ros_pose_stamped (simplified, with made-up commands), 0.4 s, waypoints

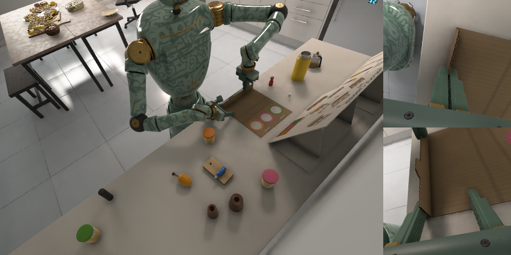R 438 -9 18, 0 84 -54, 100 -3 -4, 60. L 413 156 42, 0 0 -100, 100 -3 0, 1. Base. Camera 919 -501 762, -55 30 -78, 62 77 -14
right_pose: {position: {x: 0.4375, y: -0.0085, z: 0.0180}, orientation: {x: -0.634, y: -0.604, z: -0.335, w: 0.347}}
right_gripper: {position: 0.0604}
left_pose: {position: {x: 0.4127, y: 0.1559, z: 0.0420}, orientation: {x: 0.716, y: 0.698, z: 0.000, w: 0.002}}
left_gripper: {position: 0.0011}
base: {forward: 0.0000, left: 0.0000, turn_left: 0.000}

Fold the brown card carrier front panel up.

right_pose: {position: {x: 0.4398, y: -0.0088, z: 0.0083}, orientation: {x: -0.636, y: -0.604, z: -0.334, w: 0.346}}
right_gripper: {position: 0.0599}
left_pose: {position: {x: 0.4119, y: 0.1561, z: 0.0393}, orientation: {x: 0.715, y: 0.699, z: -0.002, w: -0.002}}
left_gripper: {position: 0.0161}
base: {forward: 0.0000, left: 0.0001, turn_left: 0.000}
